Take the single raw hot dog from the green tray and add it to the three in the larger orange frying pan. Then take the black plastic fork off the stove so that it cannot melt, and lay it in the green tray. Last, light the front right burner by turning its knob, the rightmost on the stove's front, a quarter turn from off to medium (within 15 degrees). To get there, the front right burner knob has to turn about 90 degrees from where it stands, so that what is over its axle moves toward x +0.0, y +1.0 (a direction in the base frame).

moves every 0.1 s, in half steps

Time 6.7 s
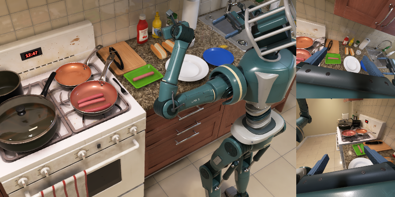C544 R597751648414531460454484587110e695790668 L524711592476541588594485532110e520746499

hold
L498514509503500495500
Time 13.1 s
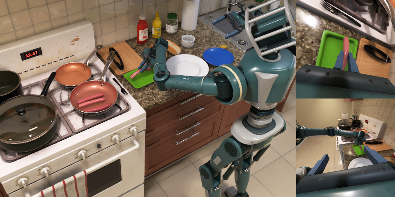C544 R597751648414531460454484587110e695790668 L493821649446584498449469580014e521775574

L443424458
L436432454502498501500
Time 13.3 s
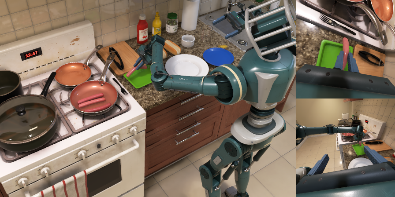C544 R597751648414531460454484587110e695790668 L487812644445584499449468580014e518772570

L430440449502498501500
L425452444503498503500
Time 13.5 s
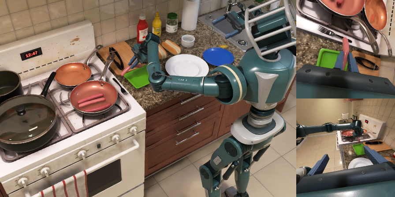C544 R597751648414531460454484587110e695790668 L477804637444583499448466579014e515769564

L420464441503498503500
L418474439
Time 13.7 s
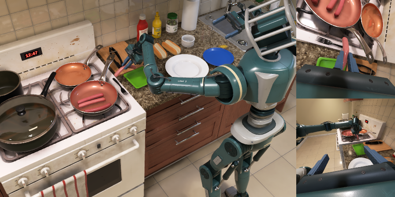C544 R597751648414531460454484587110e695790668 L468801631444583500448465578014e513767559

L417484437502498501500
L415492438505498503500
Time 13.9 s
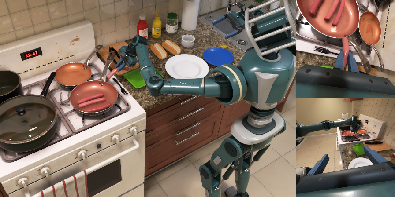C544 R597751648414531460454484587110e695790668 L459800624443582500448464577014e511765553

L415496438
L415498438502500501500
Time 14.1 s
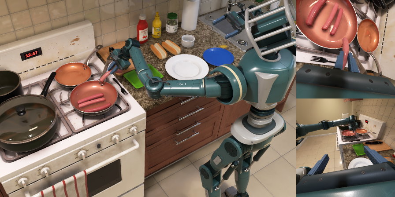C544 R597751648414531460454484587110e695790668 L450799617443582501448463577014e510765549

L417500437503498503500
L420506439503498503500
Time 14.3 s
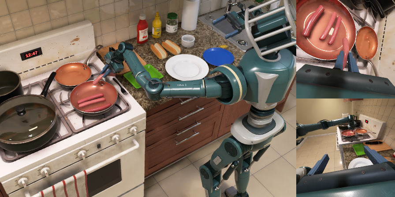C544 R597751648414531460454484587110e695790668 L441800610442581501448461576014e510764545

L424512442502500501500
L439516453502500501500
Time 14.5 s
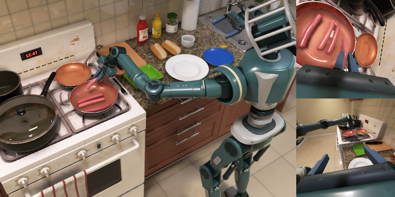C544 R597751648414531460454484587110e695790668 L432801604442581502448461576014e510764543

L457516467
L478510485
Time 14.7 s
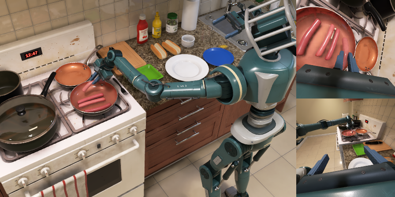C544 R597751648414531460454484587110e695790668 L429803602441581502448460575014e510764543

hold
hold
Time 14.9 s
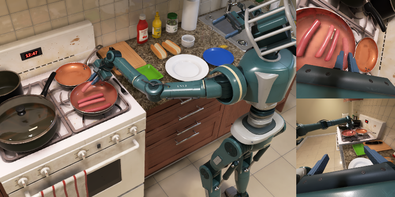C544 R597751648414531460454484587110e695790668 L428803601441581502448460575014e510764543

hold
hold
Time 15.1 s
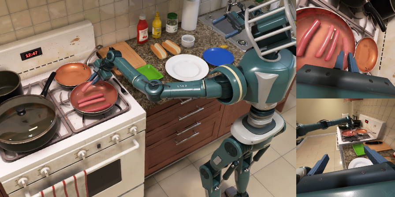C544 R597751648414531460454484587110e695790668 L428803601441581502448460575014e510764543

L490516500505500503500
L480534503507500504500
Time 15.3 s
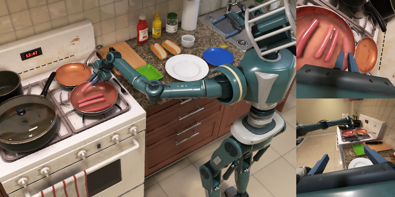C544 R597751648414531460454484587110e695790668 L428804601440580504448458575014e510765543

L474552502510500506500
L470558505510500508500
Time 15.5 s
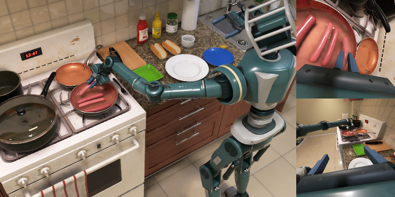C544 R597751648414531460454484587110e695790668 L424811602438578507449454573014e510767544

L476554504508500506500
L486544503505500505500
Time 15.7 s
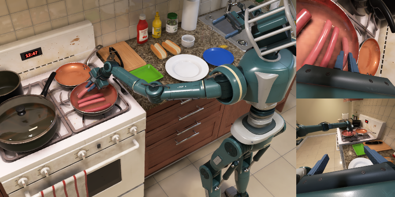C544 R597751648414531460454484587110e695790668 L422817602437577509450451572014e511769545

L494536501
L498528500500500500512
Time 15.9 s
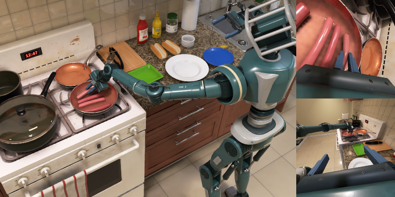C544 R597751648414531460454484587110e695790668 L421820602436576510451450571014e512771546

L497514503
L496502507
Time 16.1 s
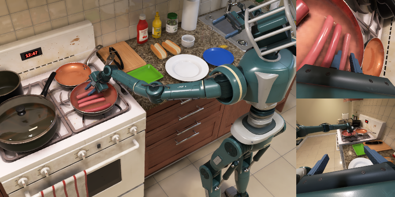C544 R597751648414531460454484587110e695790668 L421822603437577509451450571026e512771548

hold
hold
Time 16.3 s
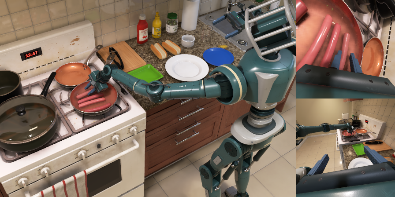C544 R597751648414531460454484587110e695790668 L420821603437577509451450571026e512771549

hold
hold
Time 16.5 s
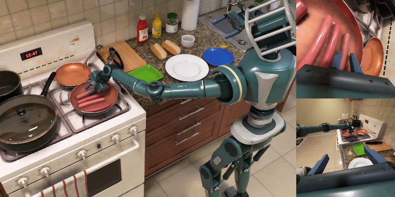C544 R597751648414531460454484587110e695790668 L420821603437577509451450571026e512771549

hold
L510476500
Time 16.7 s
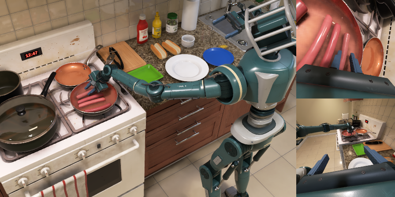C544 R597751648414531460454484587110e695790668 L421821603437577509451451571026e512771549

L522454499498502500518
L535444500495512503500
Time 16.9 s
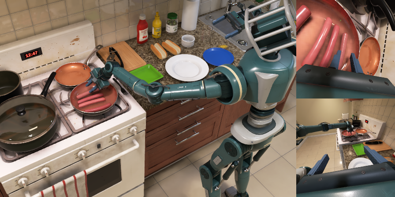C544 R597751648414531460454484587110e695790668 L423817603436577509451451572029e511770545

L541450509489522505500
L536466514484528504500
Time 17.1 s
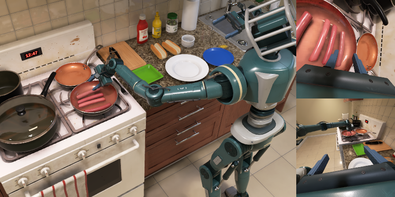C544 R597751648414531460454484587110e695790668 L428810604436576512460454579044e511768539

L531480519484532504500
L529486520484534504500
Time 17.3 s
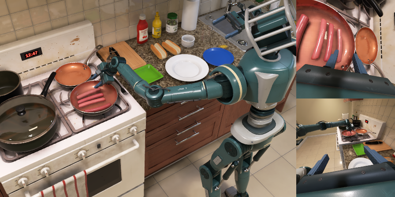C544 R597751648414531460454484587110e695790668 L431808606436576514468457585044e510767537

L531488517483532506500
L533492517483532506500
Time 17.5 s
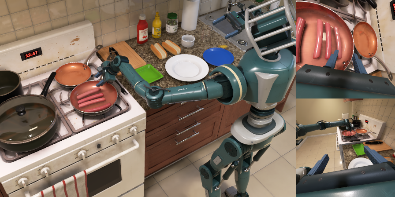C544 R597751648414531460454484587110e695790668 L434807608436575518480462590044e510766535

L532496515482532504500
L532498513482532504500
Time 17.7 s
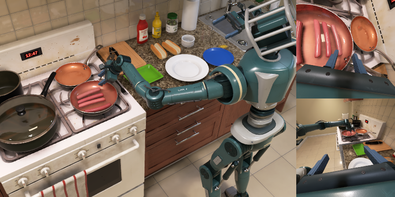C544 R597751648414531460454484587110e695790668 L439807610438575521495469595044e510766533

L534498514485532506500
L536500514485534506500e500488482
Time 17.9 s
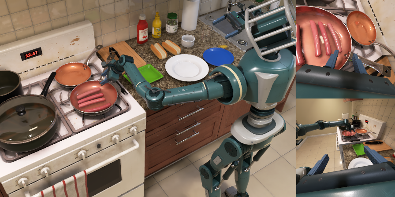C544 R597751648414531460454484587110e695790668 L442806611438575523504474596044e510765531

L536502512482534504500
L534500513482532504500
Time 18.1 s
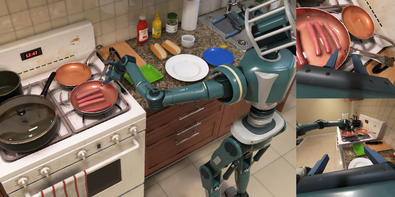C544 R597751648414531460454484587110e695790668 L447807612440576527520482596044e510764529

L536500514484532504500
L536500512485532506500
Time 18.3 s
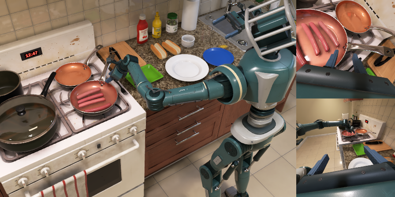C544 R597751648414531460454484587110e695790668 L450807614442576529529486595044e511764528

L536500512483532506500
L536500512482532504500
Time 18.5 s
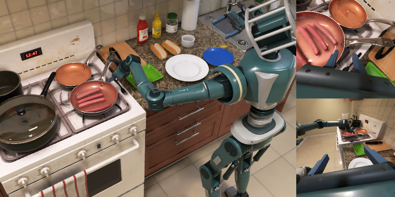C544 R597751648414531460454484587110e695790668 L455807615444577532544495590044e511763527

L536500514482532504500
L536502512483532506500
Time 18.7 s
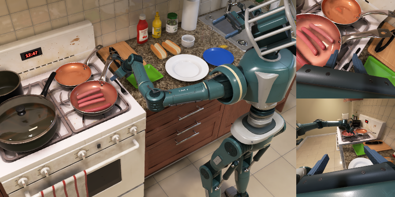C544 R597751648414531460454484587110e695790668 L458807616446578533552500585044e511763526

L536504512485532506500
L535506510484532504500
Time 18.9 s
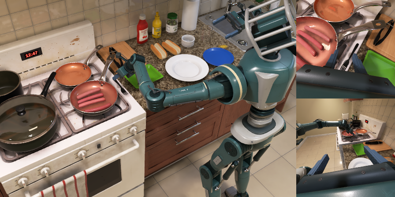C544 R597751648414531460454484587110e695790668 L463807618449579535564507576044e511763526

L533510511482532504500
L531516511483532506500
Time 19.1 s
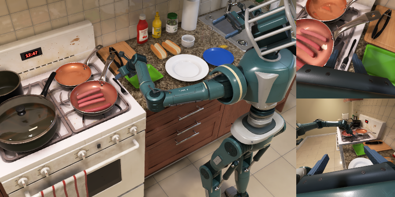C544 R597751648414531460454484587110e695790668 L466808619452580536573514567044e511762526

L531518511485530506500
L525514509488524503500
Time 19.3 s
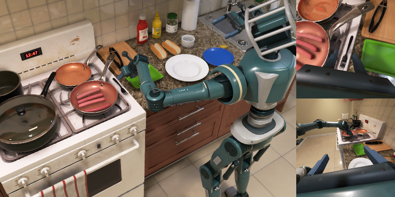C544 R597751648414531460454484587110e695790668 L469810620454581536579519558044e511763526

L517510504490518502500
L509506502
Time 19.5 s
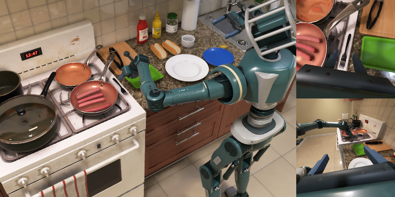C544 R597751648414531460454484587110e695790668 L471811620456582537582521553044e511763526

hold
hold
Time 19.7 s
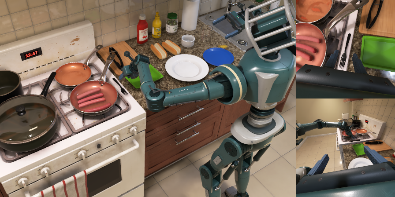C544 R597751648414531460454484587110e695790668 L471811620456582536582521553044e511763526

L490518511500504500482
L480538521500508500500
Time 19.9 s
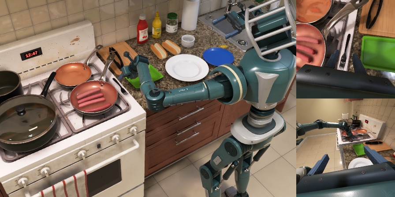C544 R597751648414531460454484587110e695790668 L470814622456582537583521551038e511763527

L474556529500510500500
L472558529500510500500
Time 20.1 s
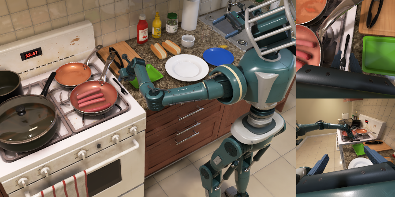C544 R597751648414531460454484587110e695790668 L467820625458582539585521548026e511766530

L478552522
L487540513500502500500e501510520
